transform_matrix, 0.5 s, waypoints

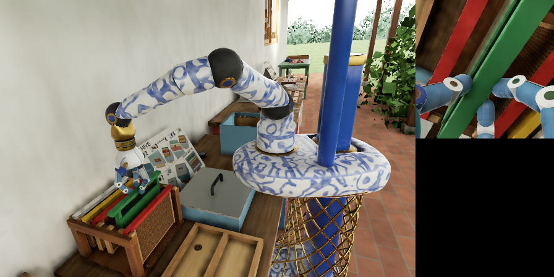R 567 169 225, 0 1 -100, 91 -41 0, 20, tips 0 -22 146, 14 9 144, -13 9 144. Base. Camera 310 818 649, 1 -92 -38, -100 2 -8
matrix: 0.410 0.912 0.004 0.567 0.912 -0.410 0.008 0.169 0.008 0.000 -1.000 0.225; gripper: 0.020; thumb: 0.000 -0.022 0.146; index: 0.014 0.009 0.144; middle: -0.013 0.009 0.144
base: 0.000 0.000 0.000

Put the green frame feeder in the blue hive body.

matrix: 0.409 0.912 -0.002 0.567 0.912 -0.409 0.009 0.168 0.007 -0.005 -1.000 0.340; gripper: 0.003; thumb: 0.000 -0.010 0.142; index: 0.007 0.003 0.141; middle: -0.005 0.003 0.141
